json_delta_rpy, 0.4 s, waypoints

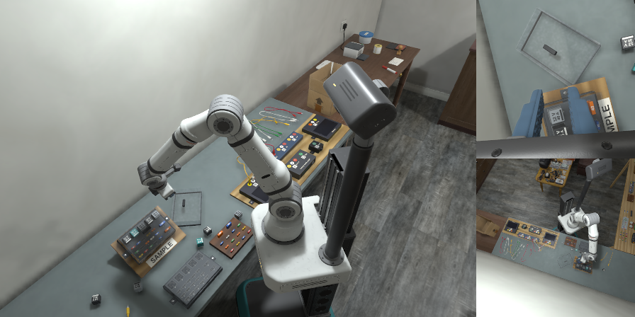R 483 -207 274, -13 -41 -90, -51 81 -30, 27. Base. Camera 314 731 1279, -9 -73 -68, -99 16 -4

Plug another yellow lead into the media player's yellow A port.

{"arm": {"position": {"x": 88.8, "y": 129.8, "z": -21.2}, "rotation": {"roll": 0.0, "pitch": 2.7, "yaw": 24.6}}, "base": {"forward": -0.3, "left": 0.0, "turn_left": 0.0}}
